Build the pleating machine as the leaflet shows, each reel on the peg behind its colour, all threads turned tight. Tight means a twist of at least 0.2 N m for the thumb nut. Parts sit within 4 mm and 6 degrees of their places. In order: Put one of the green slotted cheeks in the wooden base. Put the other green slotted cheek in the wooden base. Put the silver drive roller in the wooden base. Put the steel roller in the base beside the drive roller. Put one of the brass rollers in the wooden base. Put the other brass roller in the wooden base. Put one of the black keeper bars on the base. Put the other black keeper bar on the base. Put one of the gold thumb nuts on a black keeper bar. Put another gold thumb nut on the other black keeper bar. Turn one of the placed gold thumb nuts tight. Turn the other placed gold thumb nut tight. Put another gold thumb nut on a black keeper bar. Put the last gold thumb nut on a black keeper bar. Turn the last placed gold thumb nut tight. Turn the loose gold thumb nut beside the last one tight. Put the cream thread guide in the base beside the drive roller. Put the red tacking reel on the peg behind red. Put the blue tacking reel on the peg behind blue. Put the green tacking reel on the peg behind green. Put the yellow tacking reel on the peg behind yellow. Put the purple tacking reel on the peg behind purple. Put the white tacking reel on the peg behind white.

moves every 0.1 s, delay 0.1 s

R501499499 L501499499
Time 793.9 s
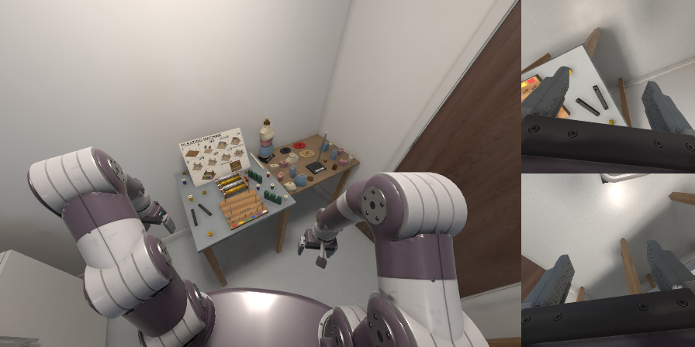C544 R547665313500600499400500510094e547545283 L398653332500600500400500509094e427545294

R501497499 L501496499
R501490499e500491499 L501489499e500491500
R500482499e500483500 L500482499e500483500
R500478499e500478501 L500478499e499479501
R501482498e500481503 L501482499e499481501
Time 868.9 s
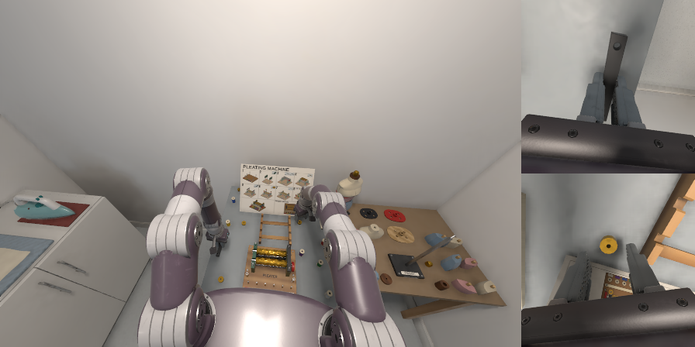C544 R554715380500600500409500459046e551611328 L448712344500600501401500514015e447588332

L549470481500498500500
L551475481
L552478481499498500500
L552480482499498500500
L546483484
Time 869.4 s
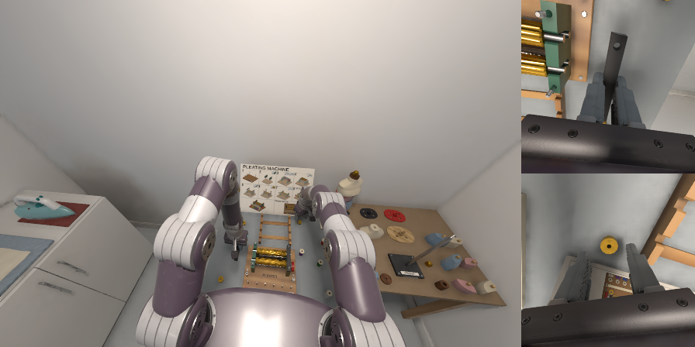C544 R554715380500600500409500459046e550611328 L474699334500600501401500511015e468574325

L539488488
L528494492500499500500
L518498495
L509500498
hold
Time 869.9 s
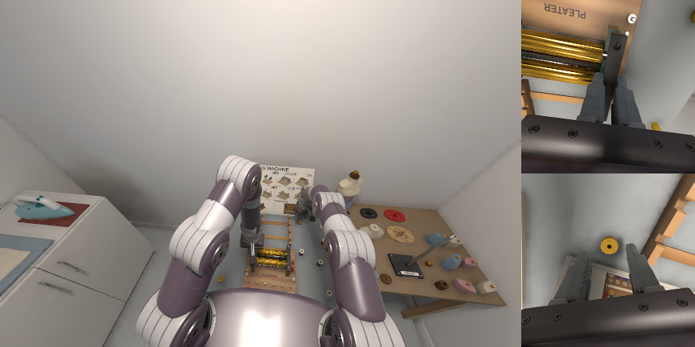C544 R553715381500600500409500459046e550611329 L489695328500600501400500510015e484569319

L500499499
hold
hold
L500500499
L500502500
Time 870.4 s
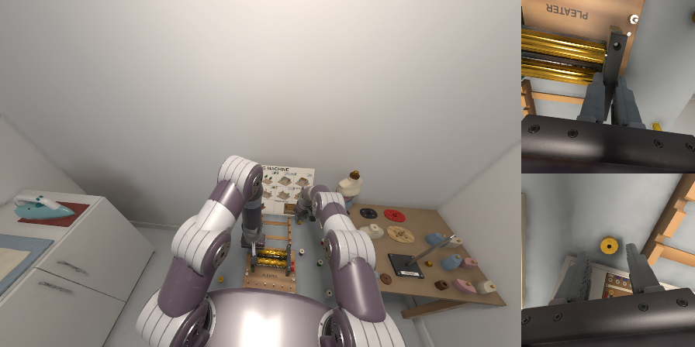C544 R553715381500600500409500459046e550611328 L489695328500600500400500510015e484569319

L500504501
L499505501
L499504500
L499504499
L500505499
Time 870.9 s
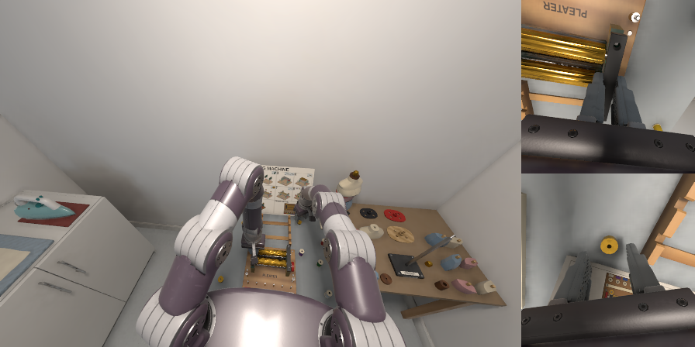C544 R553715380500600500409500459046e550611328 L489698329500600500400500510015e485571321

L500505499
L499505499
L499504499
L499504499
L500504499
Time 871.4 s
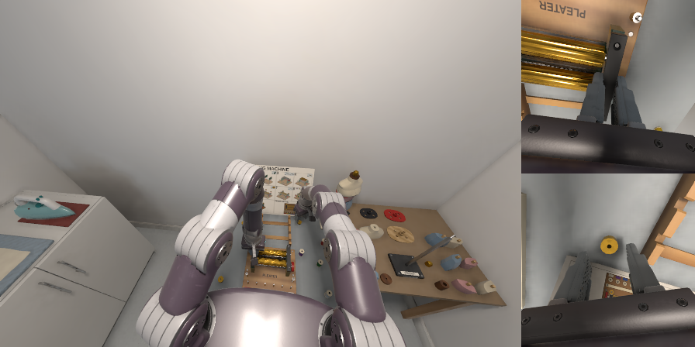C544 R553715380500600500409500459046e550611328 L489701329500600500400500510015e486574322

L500505499
L500505499
L499505499
L499505499
L500504499
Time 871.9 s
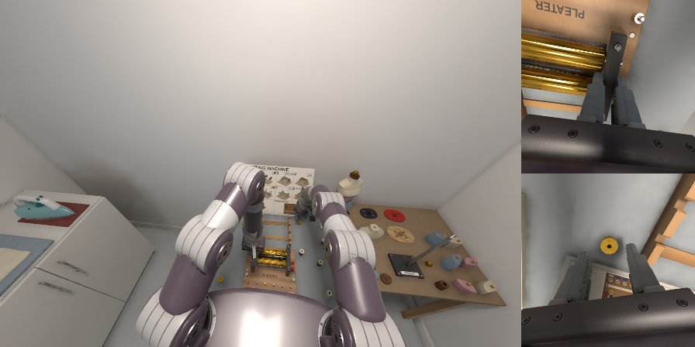C544 R553715380500600500409500459046e550611328 L489704329500600500400500510015e486577322

L500502499
hold
hold
L500500499500500500511
hold
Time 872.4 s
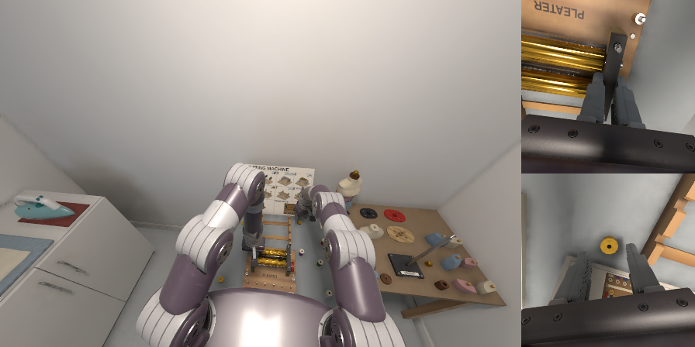C544 R553715381500600500409500459046e550611329 L489705329500600500400500510017e486578323

hold
L499500499
L499499499
L499492499
L499485500
L498479506500498500500
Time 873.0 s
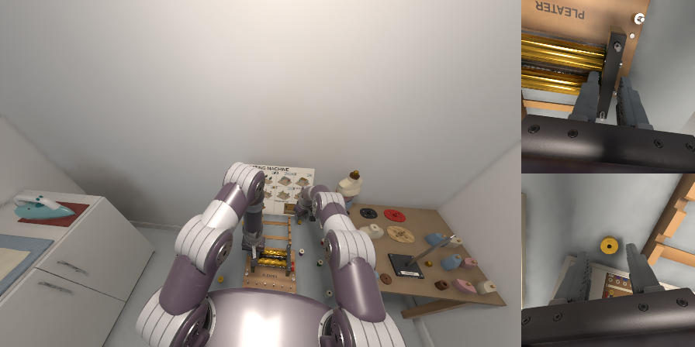C544 R553715380500600500409500459046e550611328 L489703329500600500400500510026e486577322

L495478513500497500500
L491484526500495500500
L487492538500493500520
L484502547500492500500
L483510551501491500500
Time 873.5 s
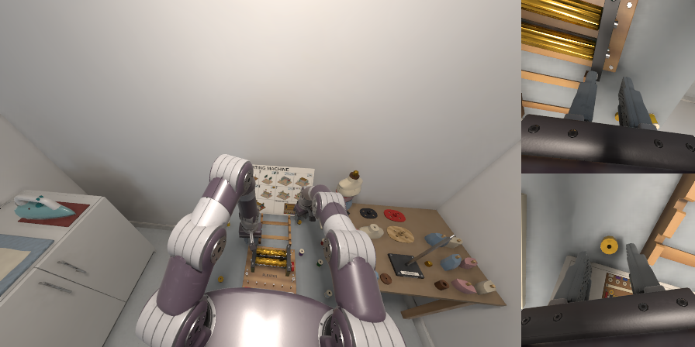C544 R553715381500600500409500459046e550611329 L485695342500600500400500501045e479571323

L482515551501490500500
L482518551501489500500
L483520549501490500500
L484522547501490501500
L487523539501492501500
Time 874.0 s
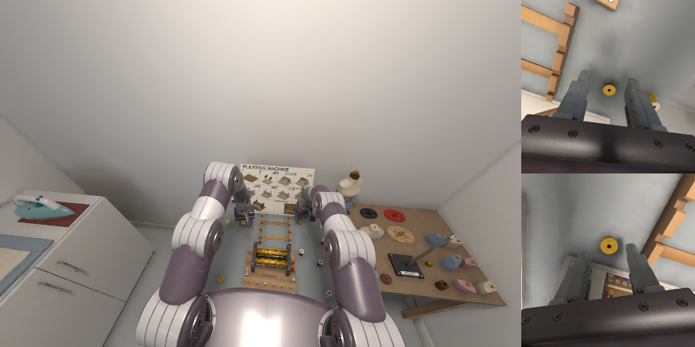C544 R554715380500600500409500459046e550611328 L476704369501600500401500483046e469585333

L490523529501494500500
L494520517
L498515508501498500500
L500508502
hold
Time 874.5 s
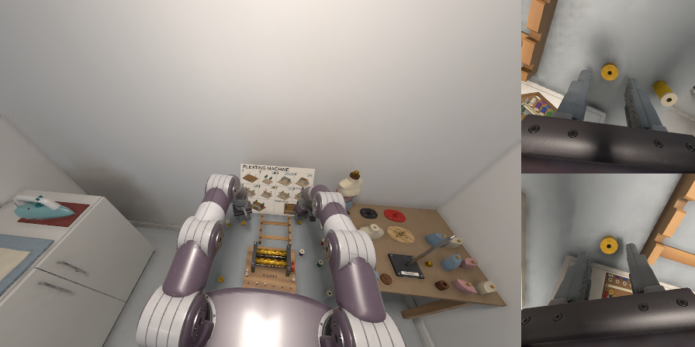C544 R554715380500600500409500459046e550611328 L472714380500600499403500475046e465601338

hold
hold
hold
L500500498
hold
L500499498
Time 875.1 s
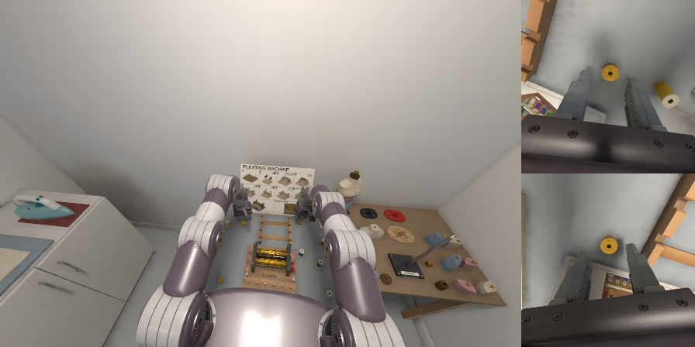C544 R554715380500600500409500459046e550611328 L472714380500600500403500475046e465602338

hold
hold
R499506498 L498506499
R499514498 L497514499
R499520498 L498519498
R499519499 L499519499
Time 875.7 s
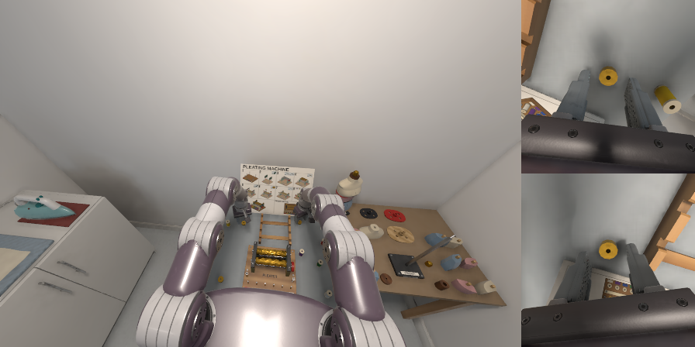C544 R553719380500600500409500459046e550614328 L472718380500600500403500475046e465605338

R500515499 L500515499
R500509499500500500467 L500509499501500500467
R500503499 L500503499
hold
hold
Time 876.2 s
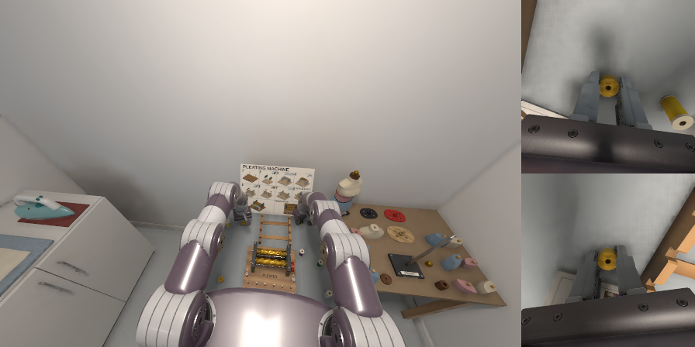C544 R553725380500600500409500459024e550622328 L472724380500600501403500475024e465611339

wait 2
R500498498 L500498499
R499492496500498500500 L500491497500498500500
R497485493500492500500 L501482493500494500500
R492478484500478500500 L505473481500483500500
R487475474500464499500 L508467467500471500500
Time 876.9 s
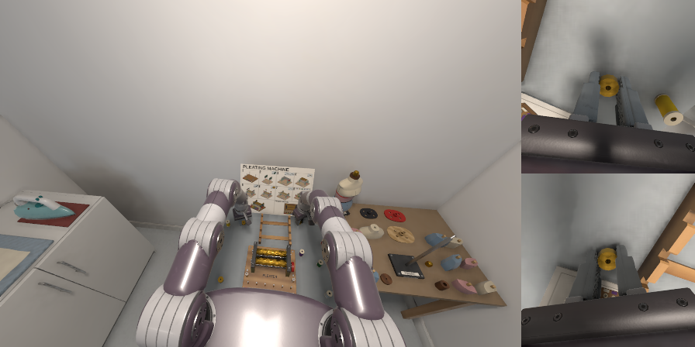C544 R552722378500600500413500451023e550617328 L472720378500600501405500469024e465607338

R485475470500455499500 L511466455499460500500
R485478470500451500500 L513469449499454500500
R486482472499450500500 L513474448499450500500
R487483473499450500500 L513476448499448500500
R487484474499451499500 L512478450499449500500
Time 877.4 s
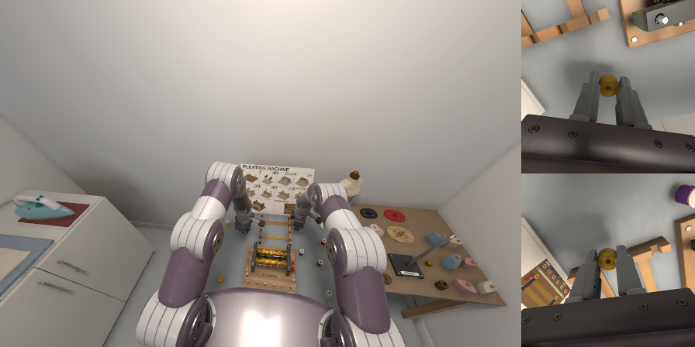C544 R545711364500600501479501402023e546597325 L478704355500600501455501411024e471583332

R487484474500451499500 L513478449499449500500
R487484473500450500500 L513479446499449500500
R487484472499450500500 L513481445499452500500
R486484472499450500500 L513487449500459500500
R485484471500451500500 L510494458500468501500e519493480
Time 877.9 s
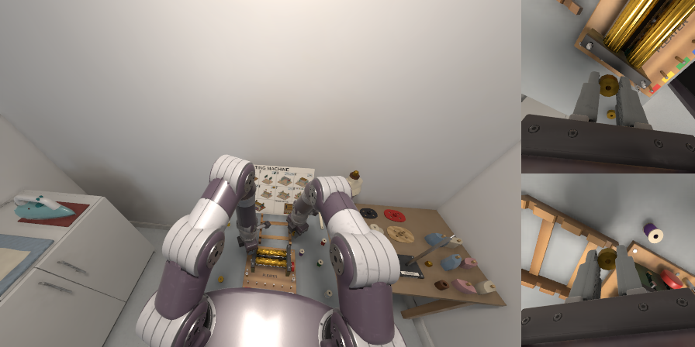C544 R538702350500600500564500423023e541584319 L485694327500600501542500409024e480569320

R484484470500454500500 L507502472499479500500e514502489
R484485470500458499500 L504507484499488499500
R488491476499469499500 L501506494500494499500
R491497482499479500500 L500502497500498500500
R495500491 L500500499
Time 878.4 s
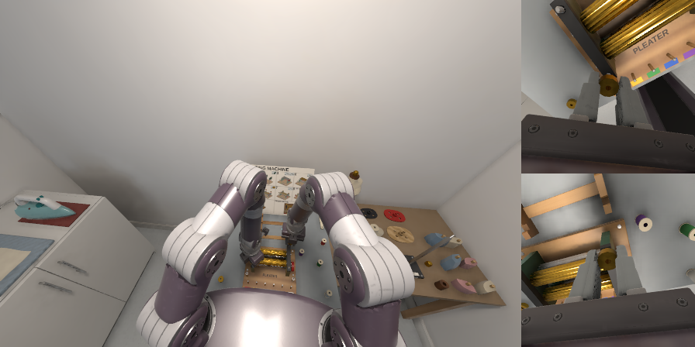C544 R531696337500600500599500484023e535574312 L488696317500600500565500424024e487569315

R499500496500497500500
hold
R500499499
hold
R499501499 L499501498
R499503499 L499502498
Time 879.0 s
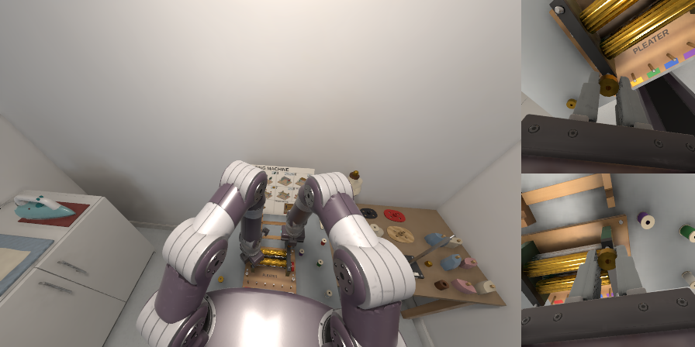C544 R530696335500600500599500489023e534574311 L488696317500600500565500424024e487569315

R499504499 L500503499
R499504499 L500504499
R500504499 L500504499
R500503499 L500504499
R500503499 L500504499
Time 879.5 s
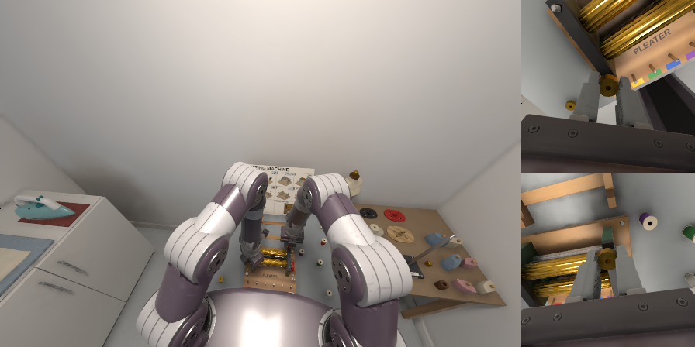C544 R530699335500600500599500489023e534576312 L488698317500600500565500424024e488572316

R500504499 L500504499
R500504499 L499504499
R500503500 L499504499
R499502499
R500499499 L500499499
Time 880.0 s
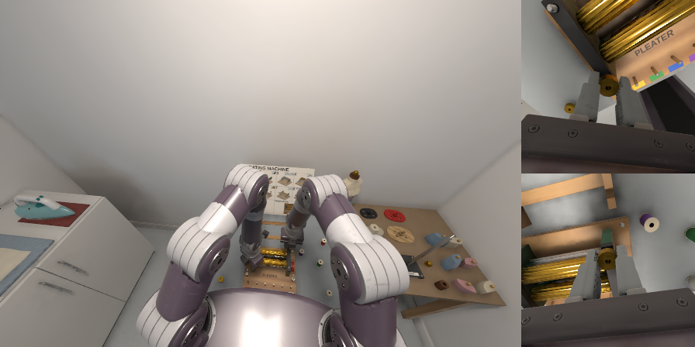C544 R530701335500600500599500489023e534577313 L488701317500600500565500424024e488574317

hold
hold
hold
hold
hold
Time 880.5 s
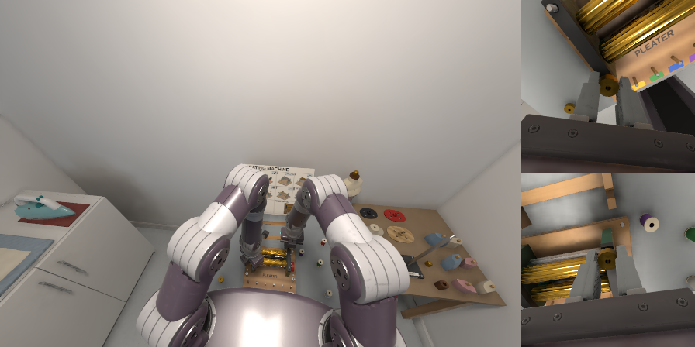C544 R530701335500600500599500489023e534577313 L488701317500600500565500424024e488574317

R500499499500525501505 L500499499500524500504
R500499499500549501500 L500499499500549500500
R500499499500559500500 L500499499500559500500
R500499499500560500500 L500499499500560500500
R500499499500560501500 L500499498500560500500
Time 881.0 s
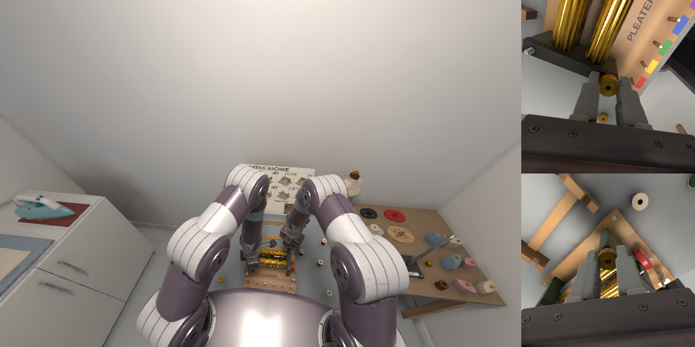C544 R530701335500600500571500430024e534577313 L488701317500600500504500400024e488574317

R500499499500561501500 L500499498500561500500
R500499498500560501500 L500499498500560500500
R500499498500560501500 L500499498499560500500
R500499498500561501500 L500499498499561500500
R500499498499558501500 L500499497500558500500
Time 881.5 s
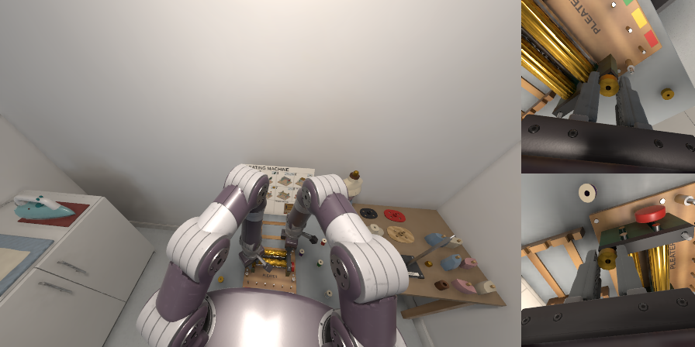C544 R530701335500600500469500405024e534577313 L488701317500600500412500452024e488574316

R500499498499543501500 L500499497500544500500
R500499498499530500500 L500499497499530500500
R500499498499522500500 L499499497499522500500
R500499498500520500500 L499499497499520500500
R500499498500520500500 L499499497500520500500
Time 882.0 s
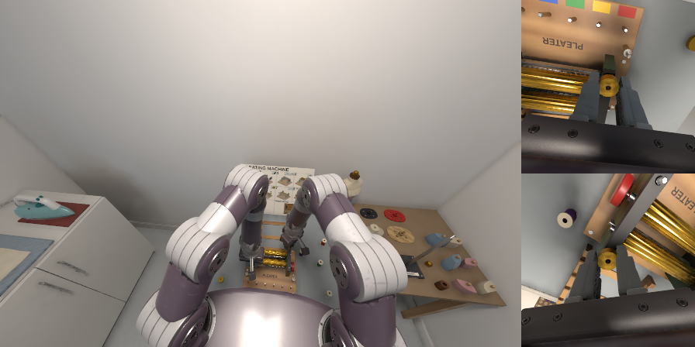C544 R530701335500600500417500444024e534577313 L488701317501600501401500516024e488574316

R500499498500523501500 L499499497500523500500
R500499498500536501500 L499499497499536500500
R499499498499550501500 L499499497499550501500
R499499498499558501500 L499499497500558501500
R499499498500560501500 L499499497500560500500
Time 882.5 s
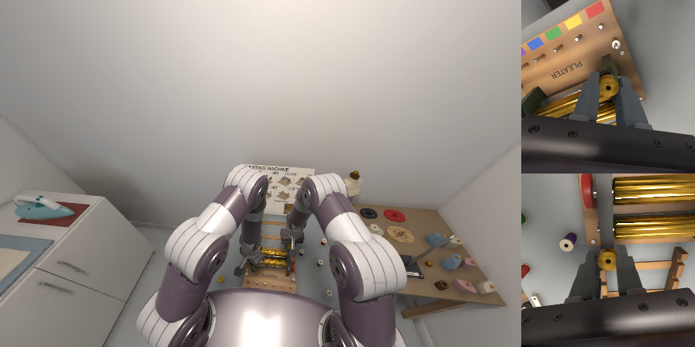C544 R530701335500600500400500506024e534577314 L488701317500600500432500573024e488574316

R499499498500561501500 L498499498499561500500
R499499498500560501500e501500500 L498499498500560500500e501500503
R499499498500560501500 L498499498500560500500
R499499498500560501500 L498499498500560501500
R499499498500560501500 L498499498500560501500
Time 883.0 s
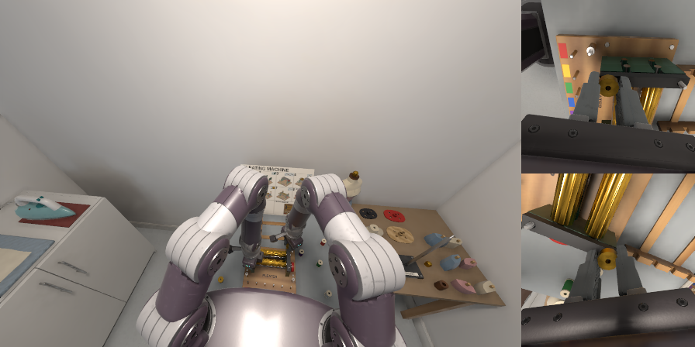C544 R530702335500600500461500592024e533578314 L488702317501600500535500594024e488575317

R499499498500561501500 L499499498500561500500
R499499499500561501500 L499499499500561500500
R499499499500561501500 L499499499500561500500
R499499499500560501500 L499499499500560500500
R499499499500556501500 L499499499500556500500
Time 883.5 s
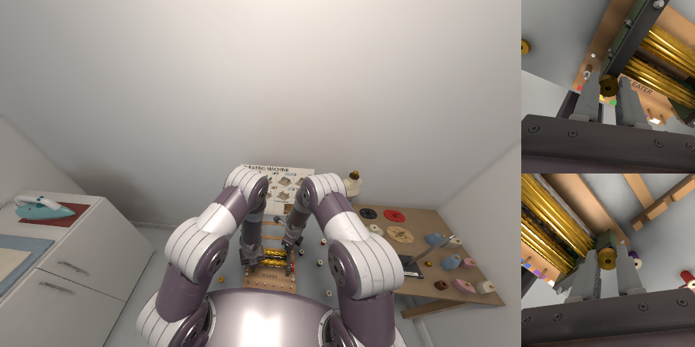C544 R530702335500600500565500576024e534578315 L488702317500600500599500511024e488575316

R499499499500536501500 L499499499500536500500
R499499499500514500500
L499499499500502500500
hold
hold
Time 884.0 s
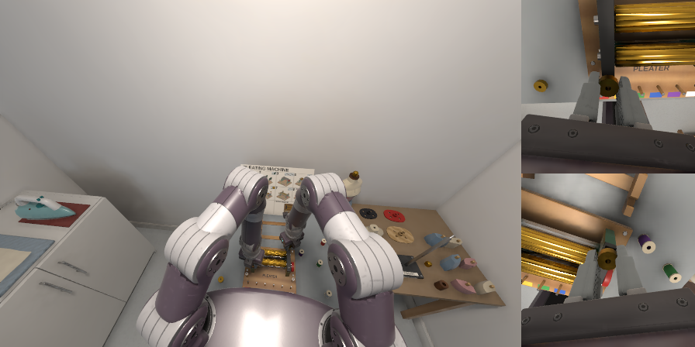C544 R530702335500600500591500542024e533578315 L488702317500600500595500468024e488575316

hold
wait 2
R498499499
hold
hold
R499499499
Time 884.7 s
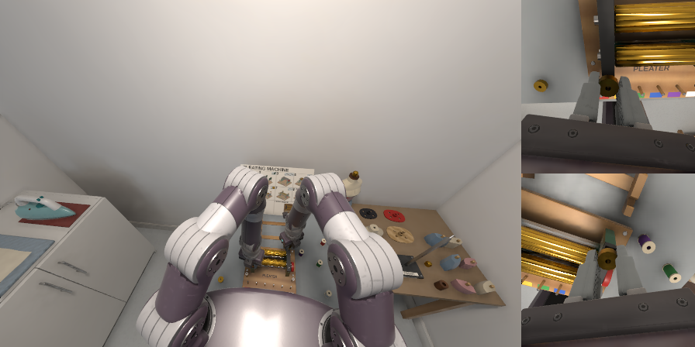C544 R530702335500600500591500542024e533578315 L488702317500600500595500469024e487575316

hold
hold
hold
hold
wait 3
R499499499500475500511 L499499499500476500510
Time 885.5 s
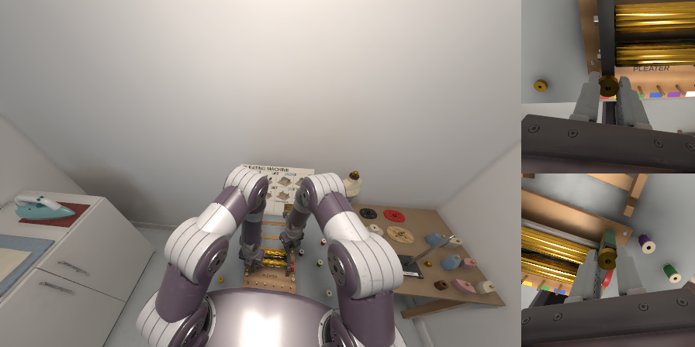C544 R530702335500600500591500542024e533578315 L488702317500600500595500469024e488575316

R498499499500450500500 L499499499500451500500
R498499499500440500500 L499499499500440500500
R499500499500439500500 L499499499500439500500
R500500499500439500500 L500500499500439500500
R500499499501439499500 L501500499500438500500
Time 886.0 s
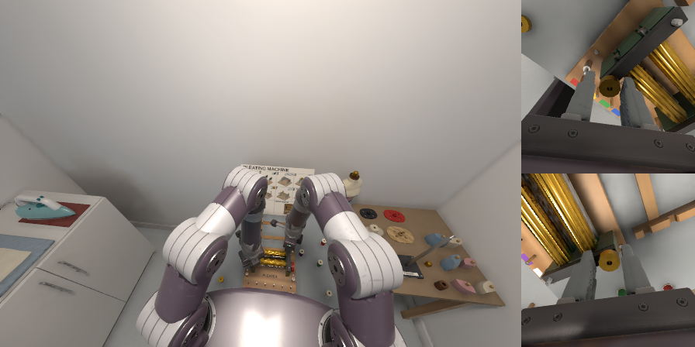C544 R530702335499600500523500597035e534578315 L488702317500600500584500555034e487575316

R500499499501438499500 L500499499500438500500
R500499499500439500500 L500499499500439500500
R500500499500439500500 L500499499500439500500
R500500499500438499500 L500500499500438500500
R500499499500438499500 L500500499500438500500
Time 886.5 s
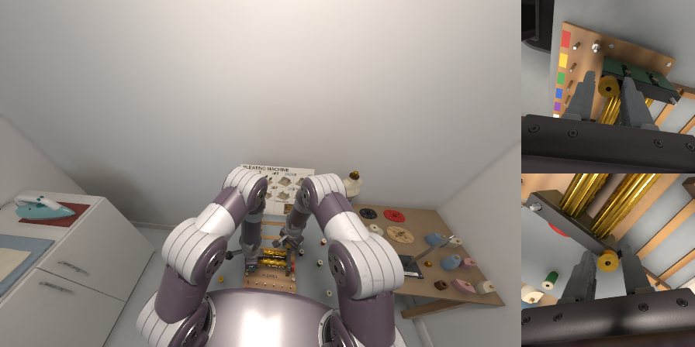C544 R530702335499600500422499563035e534578315 L488702317500600500487500599034e487575316

R499499499500438500500 L499500499500438500500
R500499500501439500500 L499499499500439500500
R500499499501439499500 L500499499500439500500
R500499499501439499500 L500499499500439500500
R500500499500439499500e500501499 L500499499500439500500e502500503
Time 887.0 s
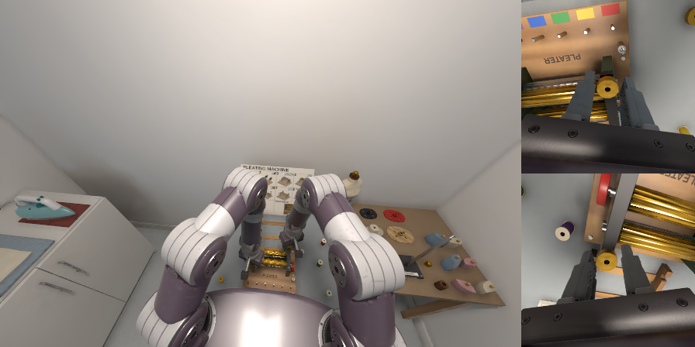C544 R530702335500600500406500467035e534578314 L488702317500600500409500541034e487575315

R500500499500439499500 L500500499500439500500
R500499499500438500500 L500500499500439500500
R500499499500438500500 L500500499500439500500
R500499499501439499500 L499499499500439500500
R500500498501439499500 L499499499500439500500
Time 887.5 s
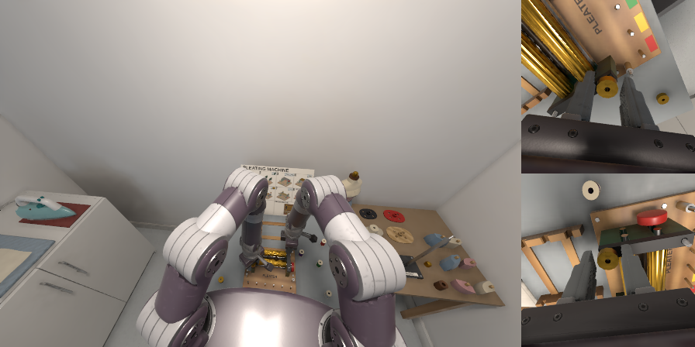C544 R530703335499600500500500400035e534579314 L488703317500600500431500428034e488576316

R499499498500439499500 L500499500501439500500
R500499499500439500500 L500499500501438500500
R500499500500447500484 L500499499500446500484
R500499499500489500500 L500499499500489500500
R499499500501534500500 L500499499500534500500
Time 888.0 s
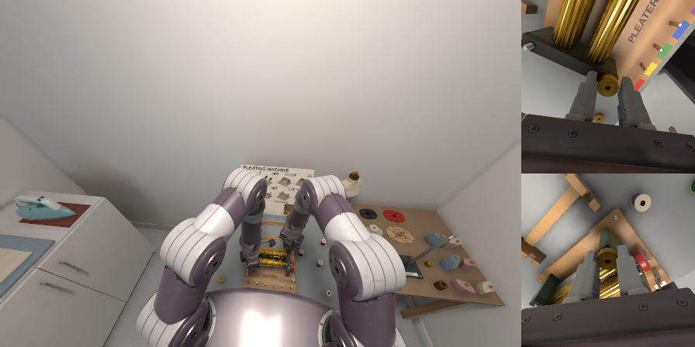C544 R530703335500600499583500445025e534579314 L488703317500600500523500403025e487576315

R499499500500556500500 L500499498500557500500
R499499500500561500500 L500499498500562500500
R500499499500561501500 L500499498500562500500
R500499499500562501500 L500499498500562500504
R500499499500562500500 L500499498500562500500
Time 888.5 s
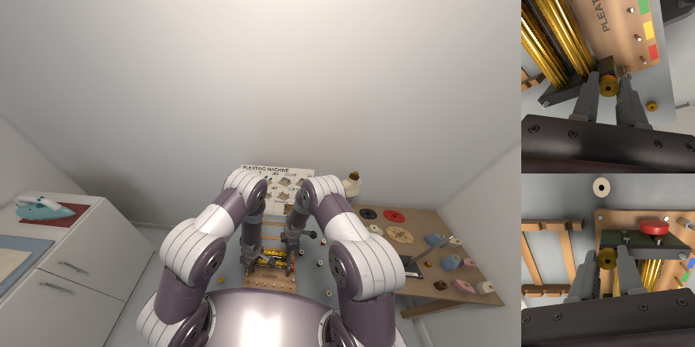C544 R530703335499600500497500400025e534579314 L488703317500600500429500429025e487576315

R500499498500561500500 L499499498500562500500
R500499498500561501500 L499499498499563500500
R499499498499559501500 L499499498499559500500
R499499497499545500500 L499499498500545500500
R499499497499529500500 L499499498500529500500
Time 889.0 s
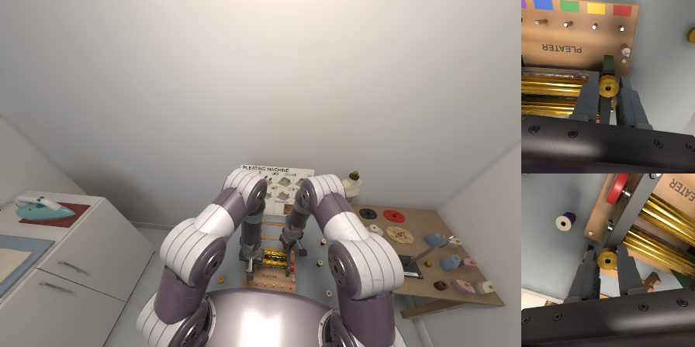C544 R530703335500600500411500455025e533579314 L488703317500600500404500529025e487576315

R499499497500522501500 L499499498500522500500
R499499497500521501500 L499499498500521500500
R499499497499520500500 L499499498500520500500
R499499497499523500500 L499499498500523500500
R498499497499537501500 L499499498500536500500
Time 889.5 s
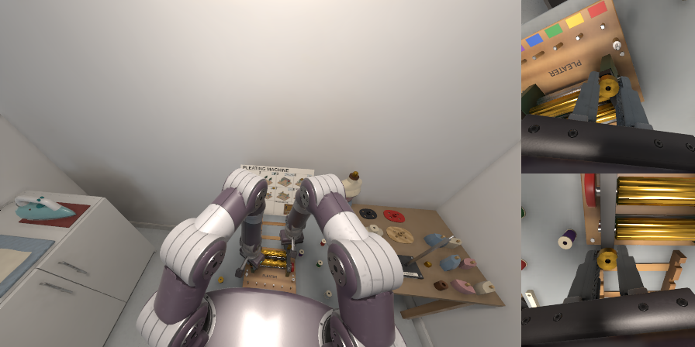C544 R530703335500600501400500494025e533579314 L488703317500600501424500565025e487576315

R498499497499552501500 L499499498500552500500
R498499497499559501500 L499499498500559500500
R498499497500561501500 L499499498500561500500
R497499497500561501500 L499499498500561500500
R497499497500562501500 L499499498500563500500
